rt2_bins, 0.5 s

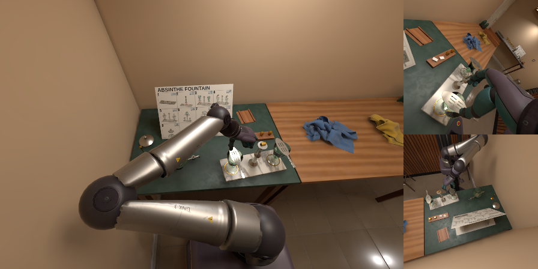R 385 -47 218, -7 -5 -100, 23 -97 3, 63, tips 15 4 125, 24 81 125, 6 84 125, -10 40 66, -21 39 59. Base. Camera 15 150 795, 61 -5 -79, -8 -100 0

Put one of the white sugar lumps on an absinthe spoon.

0 198 97 111 132 123 200 166 128 142 128 128 122 128 128 119 128 128 128 128 128 128 128 128 128 128
